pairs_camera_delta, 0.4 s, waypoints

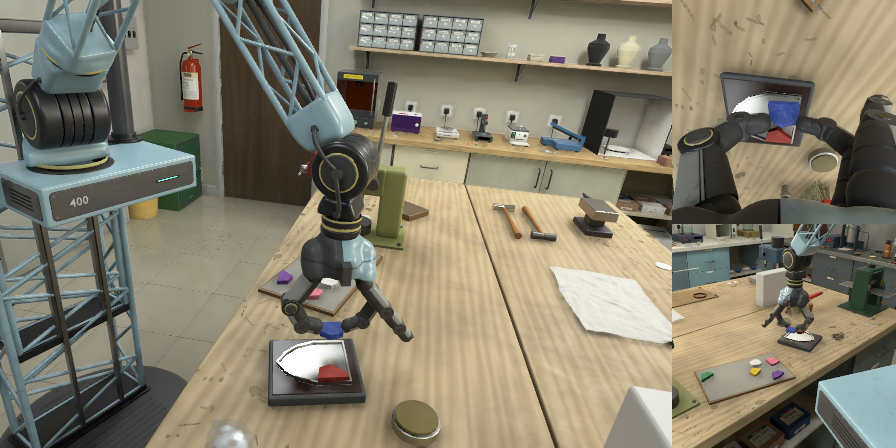R -7 173 727, -8 92 39, 98 0 20, 31, tips 0 -29 158, 30 111 168, 0 25 160, -30 117 163. Camera 509, 7 -92 -39

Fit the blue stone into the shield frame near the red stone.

position x=-1 y=+16 z=-2 rotation rx=-0.2 ry=+2.7 rz=+1.2 grip=-15 thumb thumb_x=+0 thumb_y=+2 thumb_z=-1 index index_x=+0 index_y=+5 index_z=-4 middle middle_x=+0 middle_y=-2 middle_z=-2 ring ring_x=+0 ring_y=+0 ring_z=+0
